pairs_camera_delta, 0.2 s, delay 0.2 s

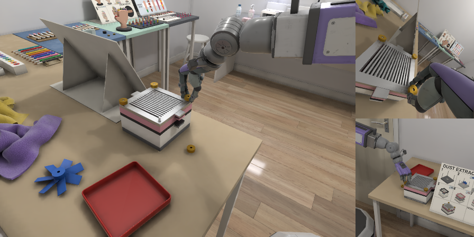R 33 -70 677, -3 82 58, -57 -49 66, 17, tips 16 31 121, 23 63 123, 6 63 122, -8 28 67, -17 30 57. Base. Camera 1216, 5 -81 -58

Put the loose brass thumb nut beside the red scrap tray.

position x=+1 y=-1 z=+1 rotation rx=+1.7 ry=-36.3 rz=-25.0 grip=-15 thumb thumb_x=+0 thumb_y=+18 thumb_z=-7 index index_x=-1 index_y=-9 index_z=-3 middle middle_x=+0 middle_y=-9 middle_z=-4 ring ring_x=+0 ring_y=+0 ring_z=-3 little little_x=+0 little_y=+1 little_z=+0 | base forward=+0 left=+0 turn_left=+0.0
